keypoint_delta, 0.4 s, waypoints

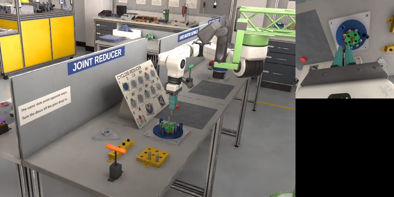R 151 579 1394, -1 100 0, -46 0 -89, 10. Base. Camera 1570, 2 36 93, 100 -4 0

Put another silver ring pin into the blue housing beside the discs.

R503543505495501493504501510 B500500500
